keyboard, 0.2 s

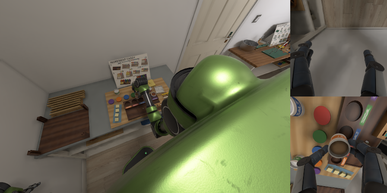R -73 751 547, 0 100 1, 67 0 -74, 44, tips 0 -31 145, 12 31 147, -12 30 147. L -639 787 -179, -14 99 2, 25 6 -97, 126, tips 0 75 145, 12 -74 147, -12 -74 147. Base. Head -45 55. Camera 871, 0 82 57, 100 0 0

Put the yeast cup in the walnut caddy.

R> a40 f3 s24 q5 x14
